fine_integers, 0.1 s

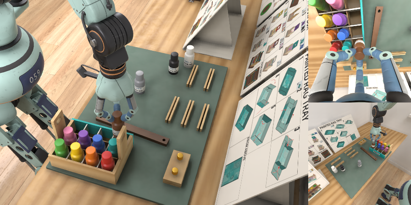R 437 -204 150, 0 0 -100, 63 78 0, 20, tips 0 -18 146, 16 9 145, -15 9 146. Base. Camera 676 -772 821, -17 68 -72, 97 26 2
43704,-20434,14974,10424,29628,69,2015,0,-1840,14568,1569,884,14536,-1533,908,14559,0,0,0

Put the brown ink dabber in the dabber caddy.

44114,-21036,15051,10248,29614,9,561,0,-820,14115,106,115,13771,-55,51,13757,6,9,0
